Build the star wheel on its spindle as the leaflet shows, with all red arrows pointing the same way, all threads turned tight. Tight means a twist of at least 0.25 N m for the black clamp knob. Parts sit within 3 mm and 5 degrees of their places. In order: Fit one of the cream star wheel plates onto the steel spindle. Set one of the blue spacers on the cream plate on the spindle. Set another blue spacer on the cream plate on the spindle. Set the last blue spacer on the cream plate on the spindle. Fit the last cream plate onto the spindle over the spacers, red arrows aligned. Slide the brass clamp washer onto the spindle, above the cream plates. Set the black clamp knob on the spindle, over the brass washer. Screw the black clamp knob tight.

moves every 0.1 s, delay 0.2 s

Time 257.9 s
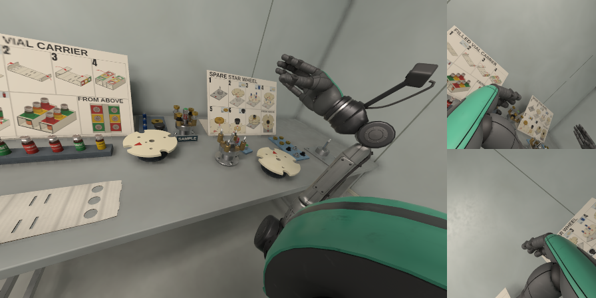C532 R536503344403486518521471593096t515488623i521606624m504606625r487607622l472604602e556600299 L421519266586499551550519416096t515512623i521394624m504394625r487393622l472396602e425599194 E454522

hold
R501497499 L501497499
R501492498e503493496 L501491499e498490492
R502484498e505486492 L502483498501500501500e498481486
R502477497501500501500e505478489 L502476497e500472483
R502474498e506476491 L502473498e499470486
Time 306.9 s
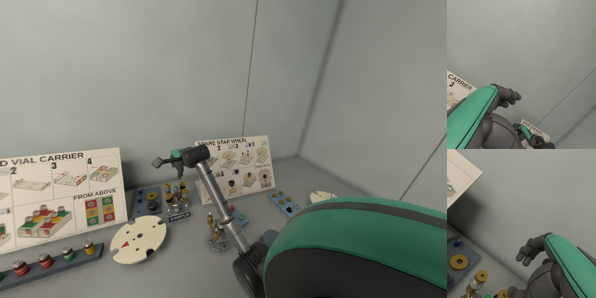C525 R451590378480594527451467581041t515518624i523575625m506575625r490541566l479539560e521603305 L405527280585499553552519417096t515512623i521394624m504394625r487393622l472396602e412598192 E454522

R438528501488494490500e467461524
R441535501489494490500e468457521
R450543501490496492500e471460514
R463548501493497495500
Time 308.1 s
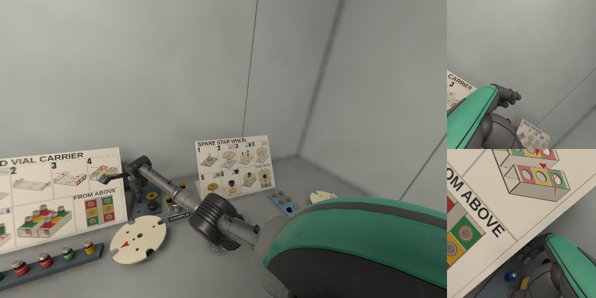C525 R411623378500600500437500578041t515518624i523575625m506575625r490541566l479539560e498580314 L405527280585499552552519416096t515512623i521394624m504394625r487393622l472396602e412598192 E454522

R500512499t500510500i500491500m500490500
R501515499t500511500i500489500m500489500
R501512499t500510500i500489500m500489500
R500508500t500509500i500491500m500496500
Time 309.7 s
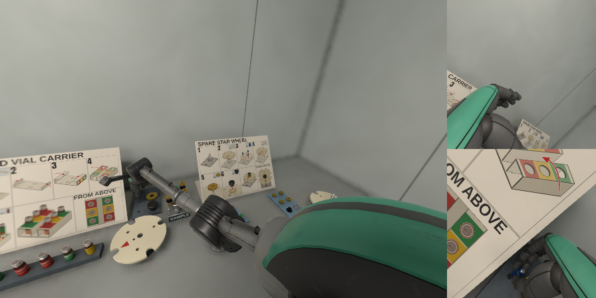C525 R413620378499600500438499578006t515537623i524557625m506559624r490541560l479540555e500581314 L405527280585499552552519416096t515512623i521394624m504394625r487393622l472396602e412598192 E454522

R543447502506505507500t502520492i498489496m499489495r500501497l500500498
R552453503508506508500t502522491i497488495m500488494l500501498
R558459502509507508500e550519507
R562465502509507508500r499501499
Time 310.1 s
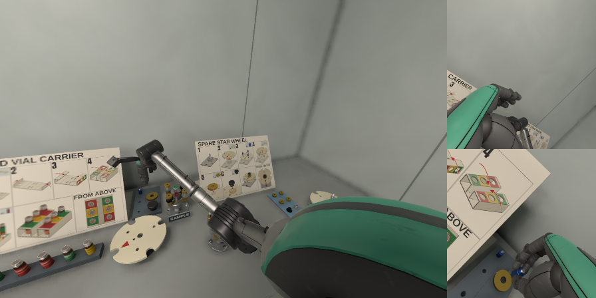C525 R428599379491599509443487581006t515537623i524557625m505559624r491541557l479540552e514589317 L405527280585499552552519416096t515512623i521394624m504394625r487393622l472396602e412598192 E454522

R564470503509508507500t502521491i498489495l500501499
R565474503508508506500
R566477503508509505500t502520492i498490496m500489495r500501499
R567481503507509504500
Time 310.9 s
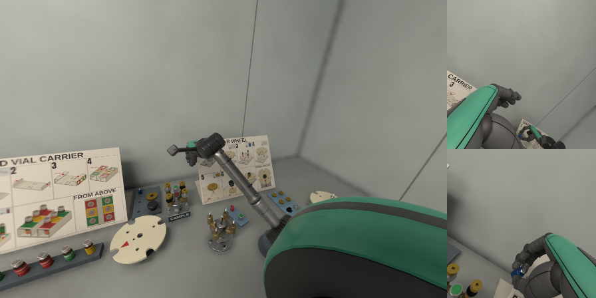C525 R475579382481592534465461585006t515537623i524557625m507559625r490543555l478542551e552598314 L405527280585499552552519416096t515512623i521394624m504394625r487393622l472396602e412598193 E454522

Rt501511496i498494498m499493497
hold
R515497501501503500500
R540492502502506500500t501512496
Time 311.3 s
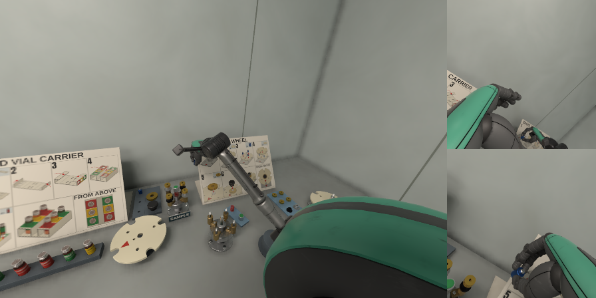C525 R476580382482592534464462585007t515536623i524557625m506559625r490543555l478542551e553598314 L405527280585499552552519416096t515512623i521394624m504394625r487393622l472396602e412598192 E454522

R560490503503508500500t502514495i498492497m500492496
R568490504502509499500t502516494m500491495
R569492504501510497500t502519493i497490496m500490495
R569494504501510497500t502522490i497489495m499488494
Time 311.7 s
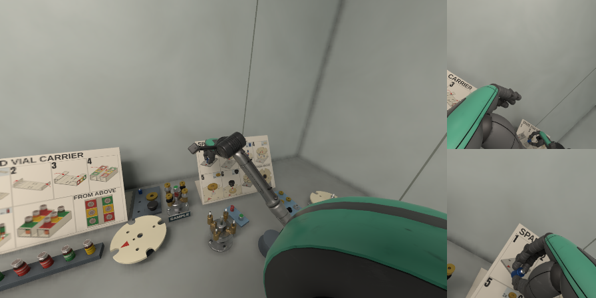C525 R496576383485591538473459587007t515536623i524557625m506559624r490543555l478542551e563599308 L405527280585499552552519416096t515512623i521394624m504394625r487393622l472396602e412598192 E454522

R568496504500510497500t503525490i497488495m499487494
R569498504500511497500i498487495
R569499504500511496500t503525489m500486493
R569502504500510496500t503524489
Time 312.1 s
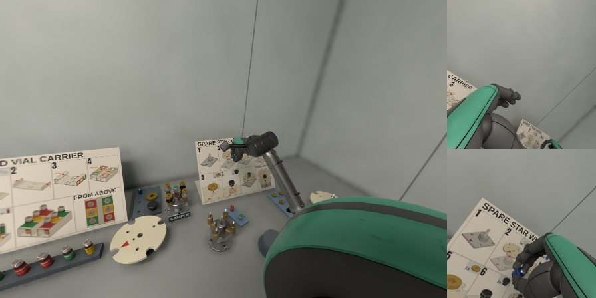C525 R523574385493591540483459590006t515537623i524557625m506559624r490543555l478542551e571601300 L405527280585499552552519416096t515512623i521394624m504394625r487393622l472396602e412598192 E454522

R569503505499510496500t502521491i497489495m499487494
R569505505498510497500t502518493i497491496m499489495
R568506505497511497500t502516493m499490495
R568509504495510498500t502515494i498492497
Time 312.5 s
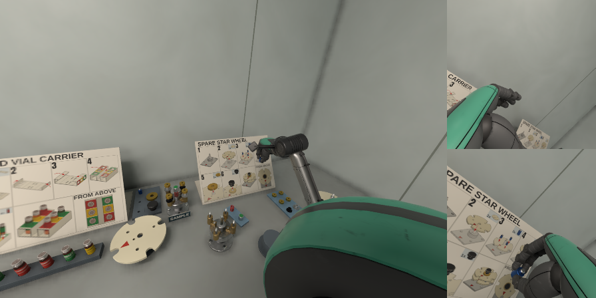C525 R551575387503592540494460592006t515537623i524557625m506559625r490543555l478542551e575602293 L405527280585499552552519416096t515512623i521394624m504394625r487393622l472396602e412598193 E454522

R568511505494510499500
R568513505492510500500t502519493i498490496m500489495
R567515506491509501500t502521491i497489495m500488494
R566518506489509502500e514486505
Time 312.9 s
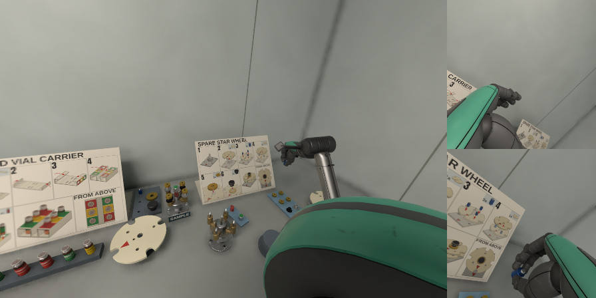C525 R578579389509595532506468595006t515537623i524557625m506559624r490543555l478542551e578601292 L405527280585499552552519417096t515512623i521394624m504394625r487393622l472396602e412598193 E454522

R565522506488509503500
R564527506488509504500t503522491
R560533505488508505500t503523490i498488495m499487493
R556539505489507505500
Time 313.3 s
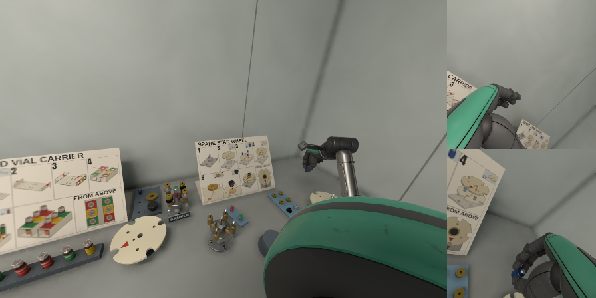C525 R604588391507599515519484597006t515537623i524556624m506559624r490543555l478542551e583596295 L405528280585499553552519417096t515512623i521394624m504394625r487393622l472396602e412598193 E454522

R547545504491506505500
R537550503493504503500i497489496
R524547502496503502500
R512539501
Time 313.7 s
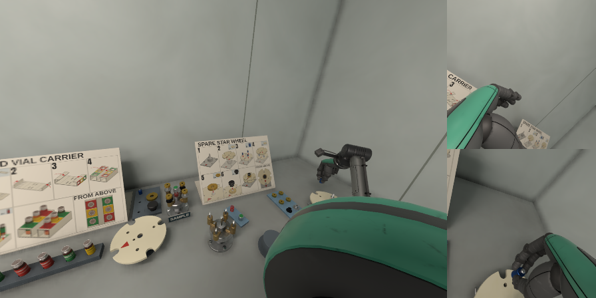C525 R623606392500600501527499596005t515537623i525556624m506559624r490543555l478542551e586591298 L405528280585499553552519417096t515512623i521394624m504394625r487393622l472396602e412598192 E454522

R503526500t503521492m500488494
R500512500
Rt502519492i497490496
Rt502518493i497491496m500489495
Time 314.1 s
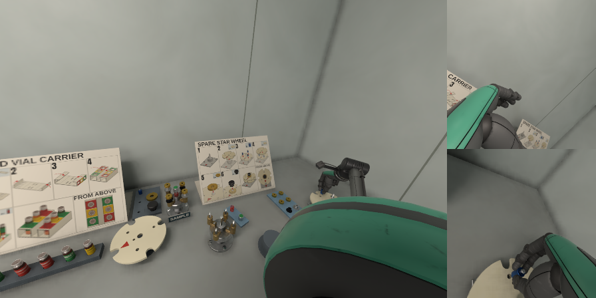C525 R627617392499600500528500596006t515537623i524556625m506559624r490543555l478542551e585593297 L405528280585499553552519416096t515512623i521394624m504394625r487393622l472396602e412598192 E454522

Rt502517493i497492496m500490495
R500501500
R499502500502500499500
R499504499503500499500t503521492i498489496m499488494
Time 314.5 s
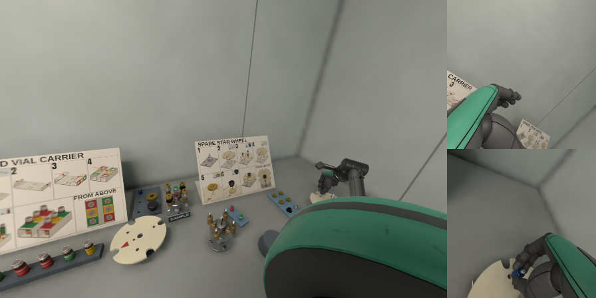C525 R627617392500600500528500596007t515536623i523557624m506559624r490543555l478542551e585593297 L405528280585499552552519417096t515512623i521394624m504394625r487393622l472396602e412598192 E454522

R499505499504500499500t503525489i498487495m499486493
R500504500
R499504500t503524490
R500503500t503523490i497489495
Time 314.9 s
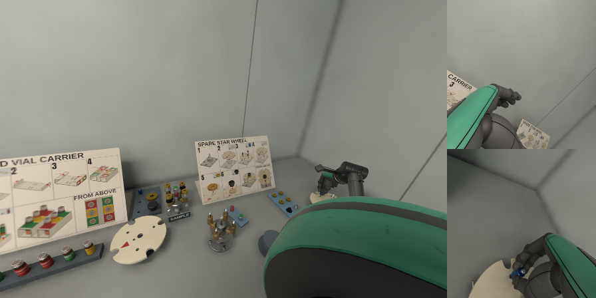C525 R627619392501600504528496596006t514537623i524556624m505559624r490543555l478542551e584595295 L405528280585499552552519417096t515512623i521394624m504394625r487393622l472396602e412598193 E454522

R500504500t503522491
R500503500t503520492i497490496m500488494
R500503500i498490496
R500503500t502519492
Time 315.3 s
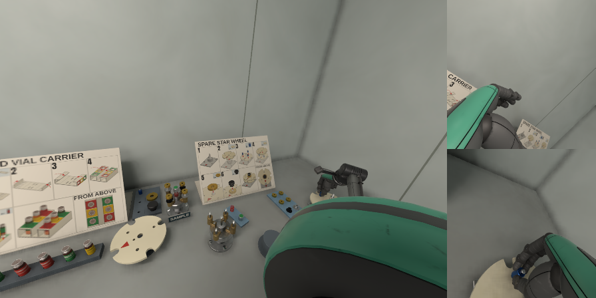C525 R626620392501600505528495596006t514537623i523556624m505559624r490543555l478542551e583595295 L405528280585499552552519417096t515512623i521394624m504394625r487393622l472396602e412598192 E454522

hold
R500501500
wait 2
Rt501512496i499494498m500493497
R500500500t500502500i500499500m500499500
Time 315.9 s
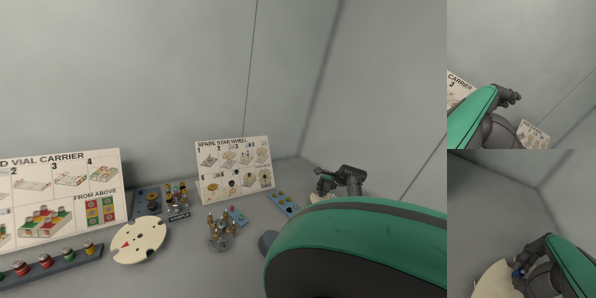C525 R627621393501600505528495596006t514537623i524556624m506559624r490543555l478542551e583596295 L405528280585499552552519417096t515512623i521394624m504394625r487393622l472396602e412598193 E454522

Rt500499500i500501500m500501500
R500499500t500499500i500502500m500502500
Rt500498500i500502500m500502500
Rt500498500i500503500m500502500
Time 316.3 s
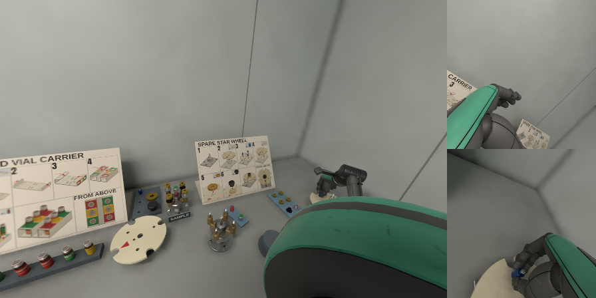C525 R626621392501600505528495596010t514535624i524558625m505561625r490543555l478542551e583596295 L405528280585499552552519417096t515512623i521394624m504394625r487393622l472396602e412598193 E454522

Rt500492500i500509500m500508500r500499502l500499502
R500496500t501486500i500514500m500513500r500499504l500499503
R498482500t501487501i500513501r500498507l501498506
R494466499501499500500m501507501r500500505l500499503
R481453497506497497500i500504500r500499503
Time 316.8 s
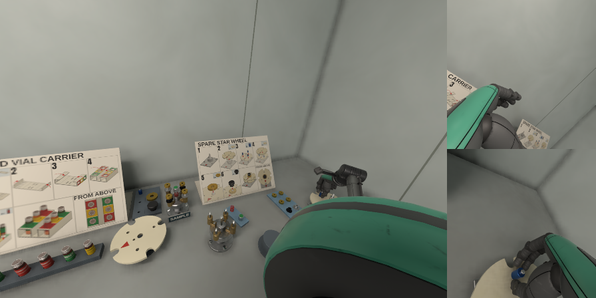C525 R626620392501600504528496596031t515525624i524569625m505571625r490542558l478541553e583595295 L405528280585499552552519417096t515512623i521394624m504394625r487393622l472396602e412598192 E454522

R467450495511495494500t500498500r500500502l500500502
R454454493516493491500r500500502
R447461492519492490500r500500502
R442469491520491490500r500500502l500500502e482526471
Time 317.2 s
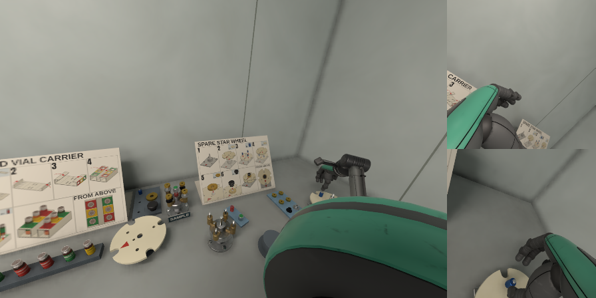C525 R617602391506599515523484596042t515519624i524575625m506576626r490541563l478540556e581599291 L405528280585499552552519416096t515512623i521394624m504394625r487393622l472396602e412598192 E454522

R439473491519490491500e481523471
R437477491518488493500r500500502
R437479492517488495500
R437482493514488497500l501499501
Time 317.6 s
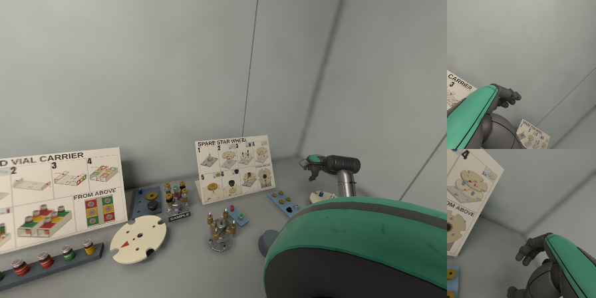C525 R595589389516590542507457590042t515518624i524575625m506576626r490541565l478540559e574608280 L405527280585499552552519416096t515512623i521394624m504394625r487393622l472396602e412598193 E454522

R436484493511488499500
R436485493508488500500
R436487493505488501500
R436489494504487502500
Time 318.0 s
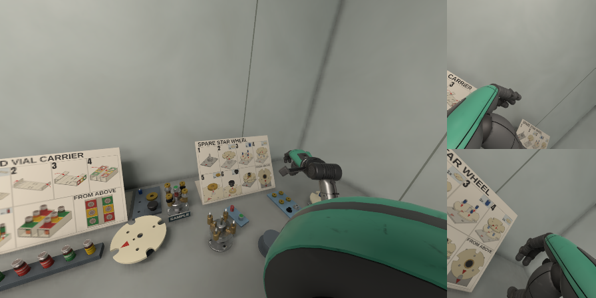C525 R569582386511580559491441580042t515518624i524575625m506576626r490541567l479539560e567613274 L405527280585499552552519416096t515512623i521394624m504394625r487393622l472396602e412598193 E454522

R436490494503487503500
R436491494503487503500
R436492493503487503500
R436494493502487503500
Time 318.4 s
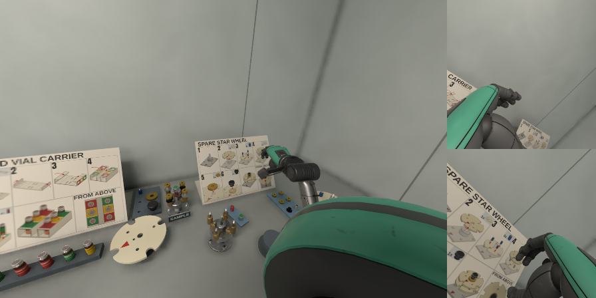C525 R543577384499576565479437575042t515518624i524575625m506576626r490541567l479539560e562614276 L405527280585499552552519417096t515512623i521394624m504394625r487393622l472396602e412598193 E454522

R436495494501487503500
R436496495497488502500
R435498495494488501500
R435499495490488499500
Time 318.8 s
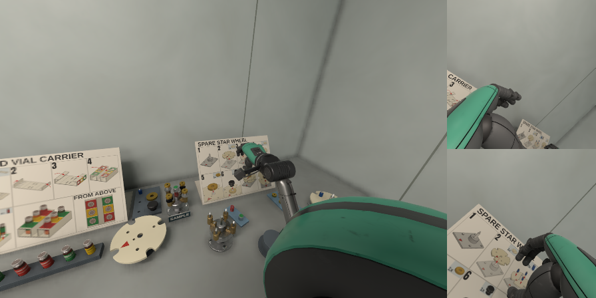C525 R517575381485575565469434569042t515518624i524575625m506576626r490541567l479539560e556615281 L405527280585499553552519417096t515512623i521394624m504394625r487393622l472396602e412598193 E454522

R434501495487488498500
R434503496484488495500
R435507496483488493500
R441512497483490492500
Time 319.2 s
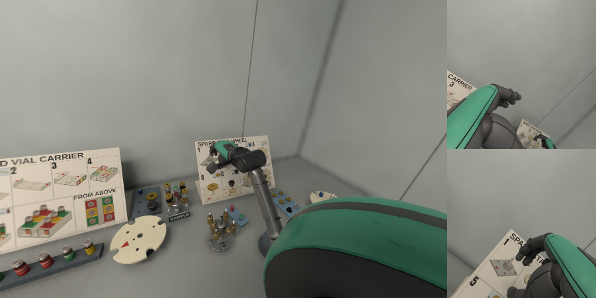C525 R490575378477584550457445572042t515518624i524575625m506576626r490541567l479539560e546610297 L405527280585499553552519417096t515512623i521394624m504394625r487393622l472396602e412598192 E454522

R449517497485492493500
R466521498490495495500
R482523498495497498500
R494516499
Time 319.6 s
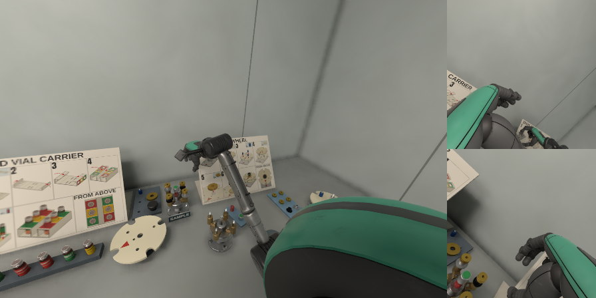C525 R468581376482594528443467575042t515518624i524575625m506576626r490541567l479539560e535604307 L405528280585499553552519417096t515512623i521394624m504394625r487393622l472396602e412598192 E454522

hold
hold
hold
hold
